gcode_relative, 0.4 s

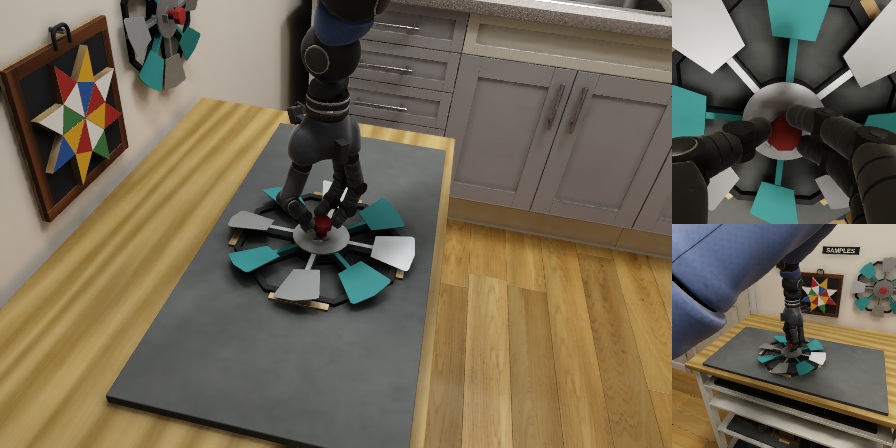R 522 -619 75, 0 -1 -100, -98 -20 0, 17, tips 0 -23 176, 15 11 176, -15 23 178. Base. Camera 804 35 609, -34 -72 -61, -92 38 7

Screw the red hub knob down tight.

G91 G1 X0.0 Y1.0 Z0.4 A0.1 B0.1 C-1.1 S1.9
M100 (index) 0.0 -2.3 -1.5
M100 (middle) 0.0 2.6 0.0
